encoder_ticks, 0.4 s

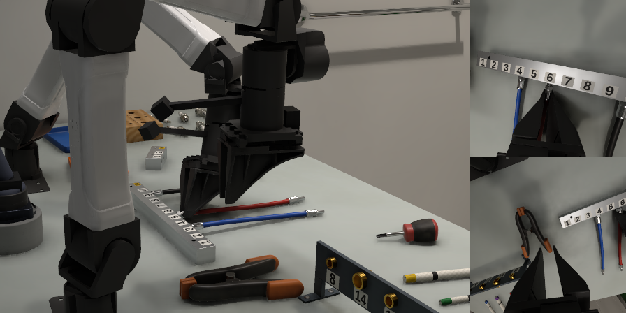R joints 19 -1 106 76 90 23, 267 -210 919, -2 0 -100, 8 100 0, 21. L joints 41 31 94 53 66 44, 274 -14 821, -24 -32 -91, -9 95 -31, 10. Camera -97 -1124 1278, 36 88 -30, 93 -37 2
2262,2040,3252,2911,3068,2313,21,2514,2405,3115,2653,2801,2554,10

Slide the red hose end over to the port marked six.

2262,2040,3252,2911,3068,2313,21,2434,2319,3372,2298,2568,2508,8
